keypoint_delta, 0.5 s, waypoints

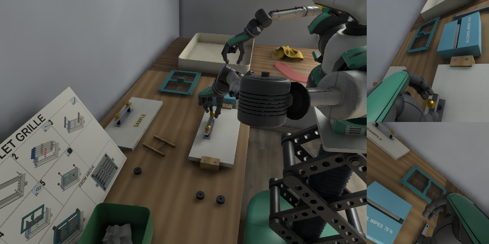R 232 483 1185, 0 100 1, -97 0 25, 34, tips 14 23 124, 24 71 126, 7 72 126, -10 40 66, -21 39 60. L 116 561 870, 1 100 -1, 47 -1 -88, 32, tips 15 -23 124, 24 -70 126, 6 -70 125, -10 -40 66, -22 -39 59. Camera 638, 0 57 82, 100 0 0

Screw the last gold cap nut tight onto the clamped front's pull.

R500501500504499498495499501t500500500i500500500m500500500r500500500l500500500 L498500499516501549483500456t500495500i500506500m500505500r500500500l500500500
